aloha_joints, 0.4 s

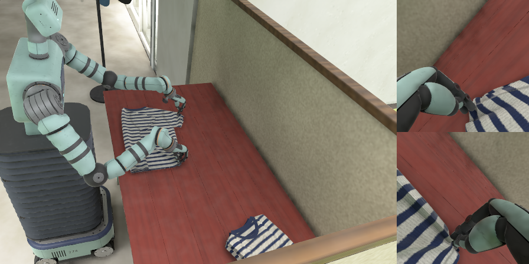R joints 28 26 -15 96 40 -85 50, 559 -232 825, 5 1 -100, 100 0 5, 0, tips 10 34 104, 18 36 103, 3 41 105. L joints 50 13 -22 69 33 -82 55, 641 113 842, 3 -1 -100, -100 0 -3, 0, tips 11 -50 99, 17 -33 102, 3 -40 105. Torso joints 256. Base. Camera 254 -1164 1818, 29 71 -64, 95 -28 11
[0.872, 0.229, -0.389, 1.198, 0.575, -1.425, 0.968, 0.00, 0.011, -0.050, 0.099, 0.017, -0.033, 0.102, 0.003, -0.040, 0.105, 0.495, 0.462, -0.265, 1.670, 0.703, -1.481, 0.879, 0.00, 0.010, 0.034, 0.104, 0.018, 0.036, 0.103, 0.003, 0.041, 0.105, 0.256, 0.000, 0.000, 0.000]

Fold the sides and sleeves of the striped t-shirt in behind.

[0.858, 0.234, -0.374, 1.275, 0.580, -1.486, 0.988, 0.00, 0.014, -0.055, 0.097, 0.017, -0.029, 0.098, 0.004, -0.036, 0.101, 0.479, 0.466, -0.261, 1.709, 0.687, -1.477, 0.886, 0.00, 0.019, 0.074, 0.077, 0.013, 0.013, 0.086, 0.005, 0.026, 0.096, 0.256, 0.000, 0.000, 0.000]
